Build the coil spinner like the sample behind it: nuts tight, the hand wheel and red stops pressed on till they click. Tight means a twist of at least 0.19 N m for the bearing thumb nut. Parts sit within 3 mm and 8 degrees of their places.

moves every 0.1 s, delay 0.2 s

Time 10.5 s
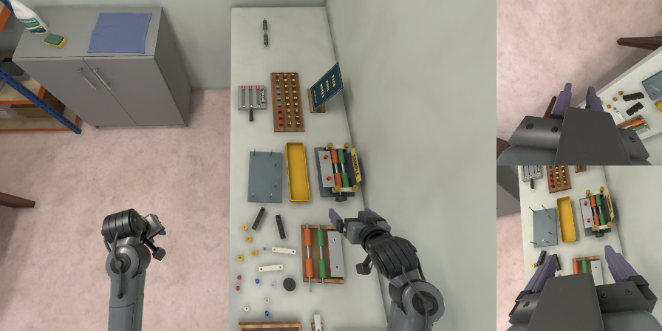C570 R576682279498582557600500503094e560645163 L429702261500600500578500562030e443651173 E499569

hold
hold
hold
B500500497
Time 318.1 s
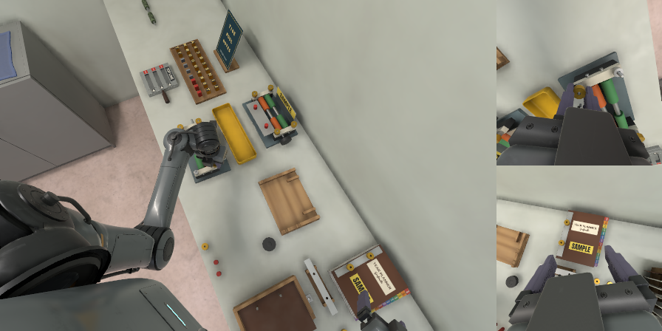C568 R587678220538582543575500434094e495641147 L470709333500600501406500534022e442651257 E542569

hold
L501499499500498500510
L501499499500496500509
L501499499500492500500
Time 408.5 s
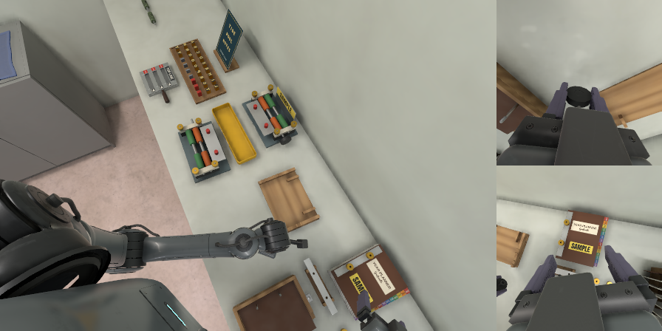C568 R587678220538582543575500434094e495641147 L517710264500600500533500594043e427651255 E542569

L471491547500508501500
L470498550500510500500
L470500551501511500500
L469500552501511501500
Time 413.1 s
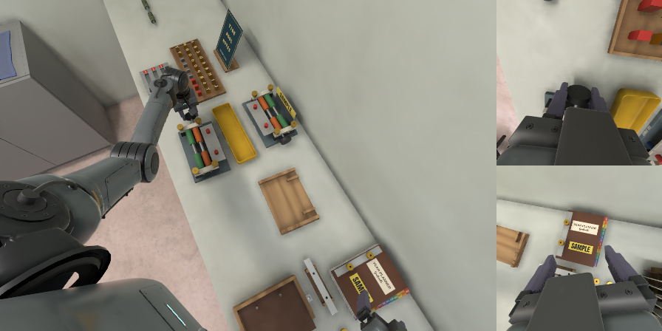C568 R587678220538582543575500434094e495641147 L440717390500600500592500538043e432635305 E542569

L500500500
hold
L500500500
L501500496
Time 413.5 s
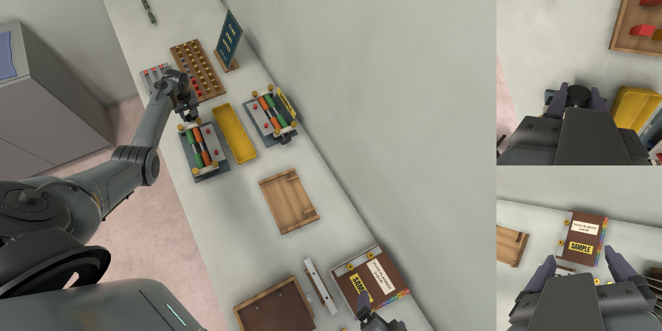C568 R587678220538582543575500434094e495641147 L440717389500600500592500538043e432637303 E542569

L503500492
L504502490
L504504490
L504506489
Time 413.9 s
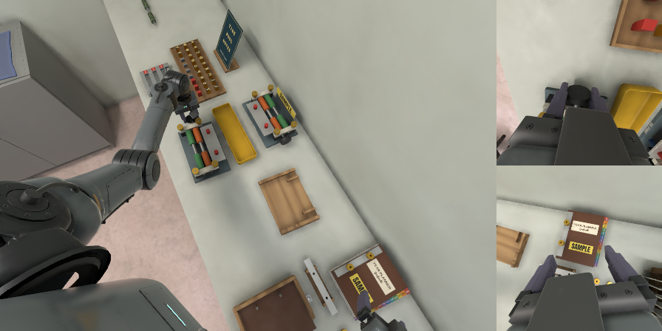C568 R587678220538582543575500434094e495641147 L441717387500600500592500538043e433638301 E542569

L506510485
L507513482
L508517479
L509520477
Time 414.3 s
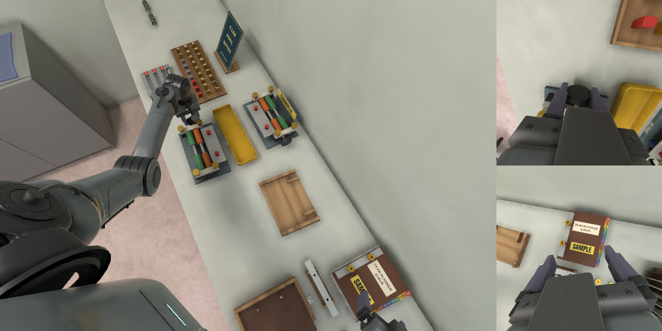C568 R586678221538582543575500434094e495641147 L441717386500600503592499538043e433640297 E542569

L510522474
L510522474
hold
hold
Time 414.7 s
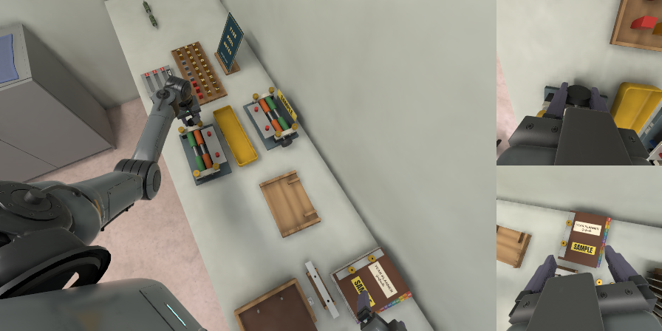C568 R586679221538582543575500434094e496641146 L442717385499600504592499539043e433641295 E542569

L509519477
L507516481
L505511486
L503507491
L502503495
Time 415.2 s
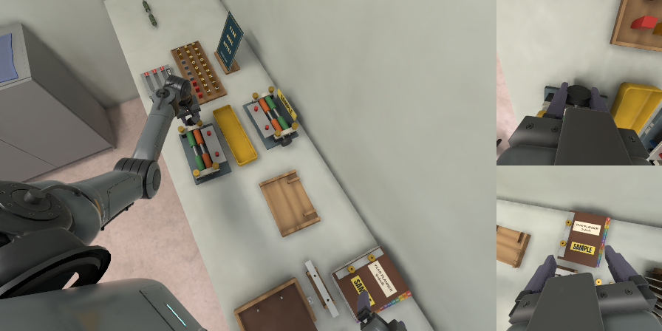C568 R586678220538582543575500434094e495641146 L442717386499600503592499539043e433641295 E542569

L500500499
L499500501
L499500503
L499500504
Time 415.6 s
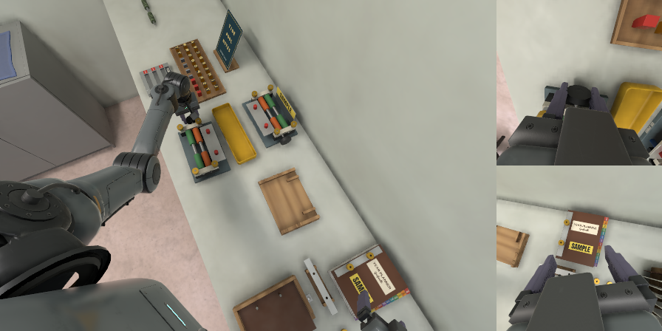C568 R587678220538582543575500434094e495641147 L441717386500600501593500538043e433639299 E542569

L499500502
hold
hold
L501500497
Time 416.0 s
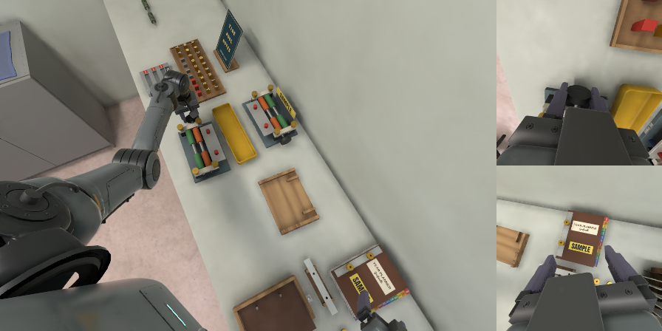C568 R587678220538582543575500434094e495641147 L441717387500600500592500538043e433638301 E542569

L503501493
L504504490
L505507488
L506511484
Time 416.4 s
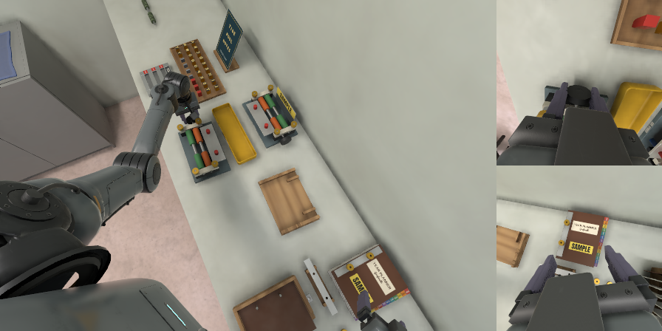C568 R587678220538582543575500434094e495641147 L441717386500600501592500538043e433639299 E542569

L508515480
L509518477
L510522474
L511524471
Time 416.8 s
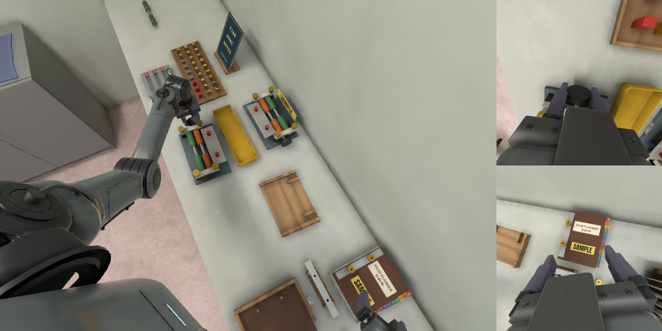C568 R586678221538582543575500434094e495641146 L442717386500600504592499539043e433641296 E542569

L512527469
L512527468
hold
hold
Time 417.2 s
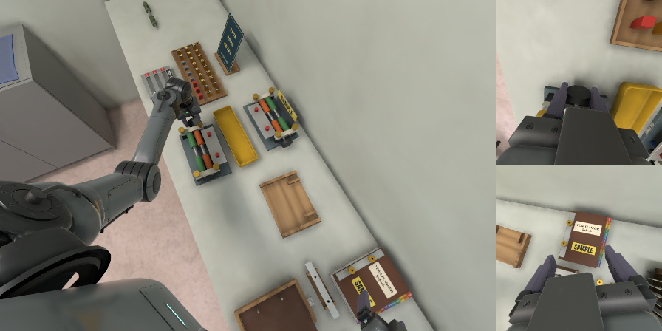C568 R586679221538582543575501434094e496641146 L442717385499600505592499539043e433642294 E542569

L504506489499500500500
hold
hold
L505506489
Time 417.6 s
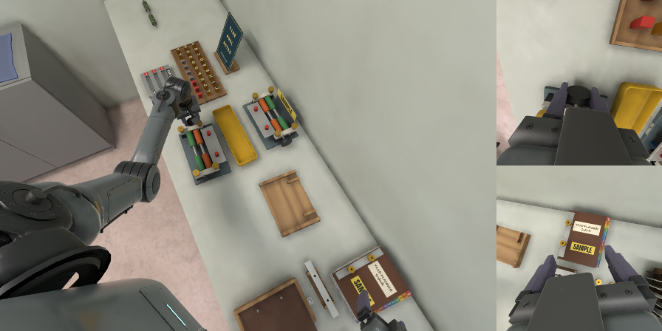C568 R587678220538582543575500434094e495641146 L442717385499600506592499539043e432642294 E542569

R502500496
hold
L504506491
L504506492
L503506494
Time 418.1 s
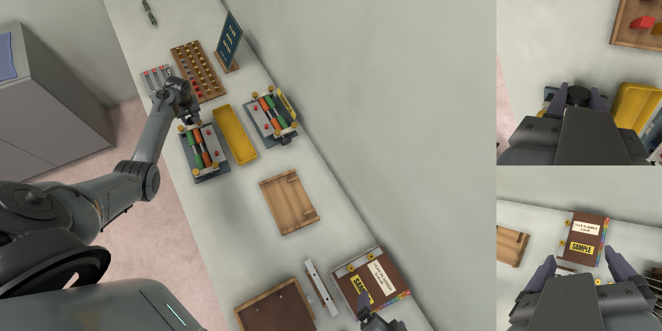C568 R586678220538582543575500434094e495641147 L441717386499600506592499539043e432642294 E542569

L502506495
hold
hold
L503506493
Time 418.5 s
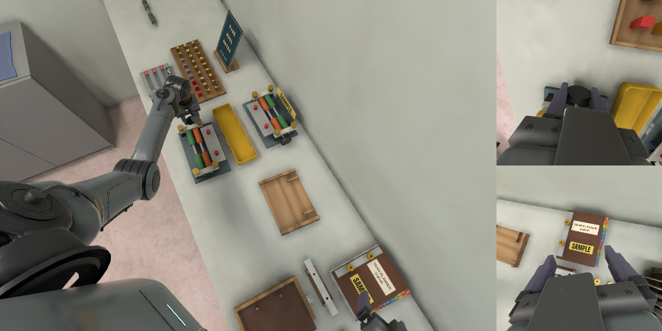C568 R587678220538582543575500434094e495641147 L441717386499600506592499539043e432641295 E542569

L504506492
L504506490
L505506489
hold
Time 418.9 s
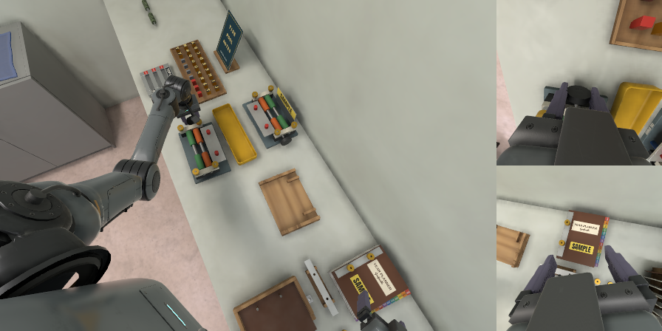C568 R586678220538582543575500434094e495641147 L441717386499600506592499539043e432641295 E542569

hold
L503506494
L501506498
L499506501
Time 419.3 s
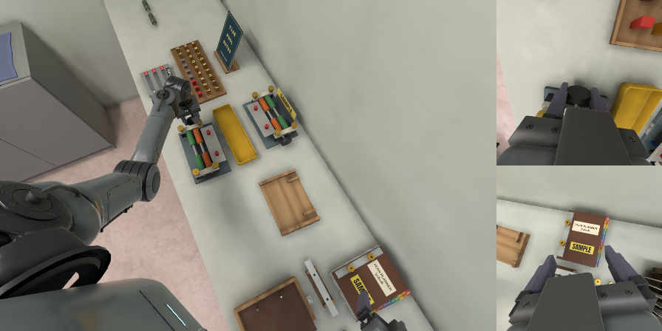C568 R586678220538582543575500434094e495641147 L442717386499600506592499539043e432642294 E542569

L498506504
hold
hold
L500506500
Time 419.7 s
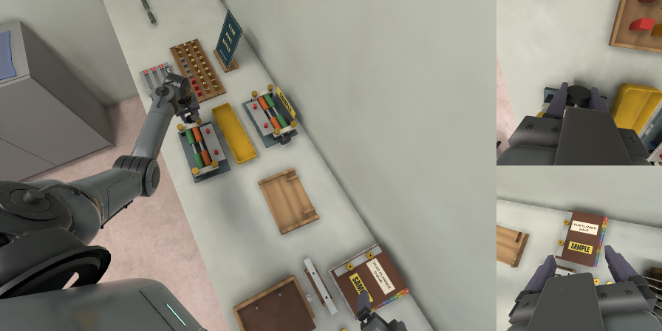C568 R587678220538582543575500434094e495641147 L441717387499600505592499538043e432640297 E542569

L501506498
hold
L501506498
hold
hold
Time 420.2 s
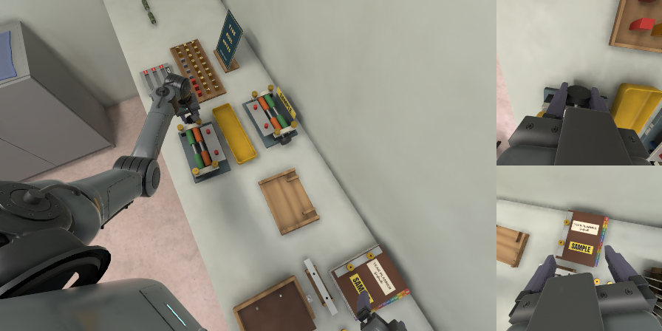C568 R587678220538582543575500434094e495641147 L441717387499600505592499538043e432640297 E542569

L501506498500500500517
hold
hold
hold
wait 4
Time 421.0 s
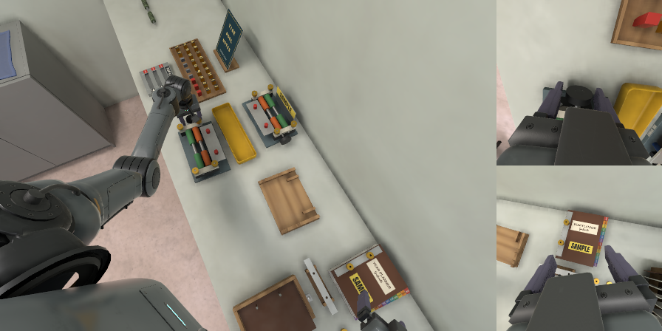C568 R587678220538582543575500434094e495641147 L441718386499600505592499538060e432640297 E542569

hold
L500494500
L500485500
L500474501
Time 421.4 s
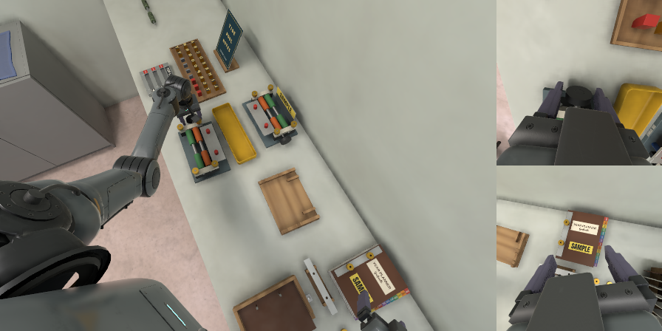C568 R587678220538582543575500434094e495641147 L441718386499600505592499538060e432640297 E542569

L499465503
L497463507
L496467509
L496476508
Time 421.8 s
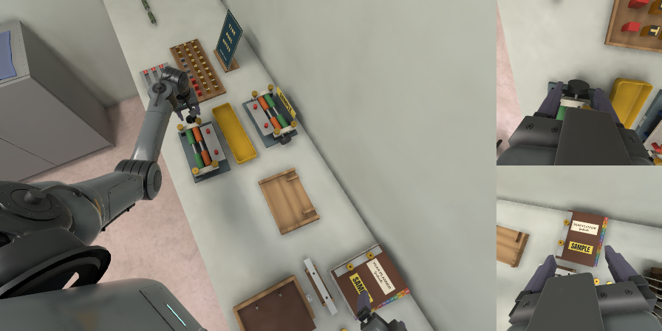C568 R587678220538582543575500434094e495641147 L441707387499600505592499538060e433641295 E542569

L497486506
L499494503
hold
hold
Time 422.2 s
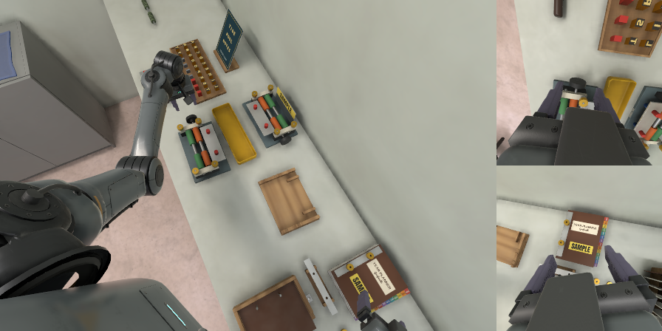C568 R587678220538582543575500434094e495641147 L440696390499600505592499538060e435640298 E542569

hold
hold
hold
hold
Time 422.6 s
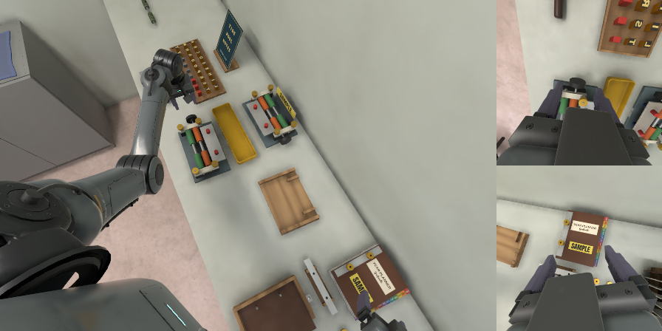C568 R587678220538582543575500434094e495641147 L440696390499600505592499538060e435640298 E542569

hold
hold
hold
hold
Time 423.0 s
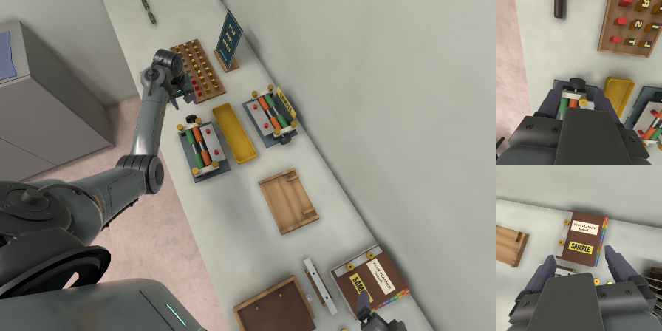C568 R587678220538582543575500434094e495641147 L440696390499600505592499538060e435640298 E542569

done
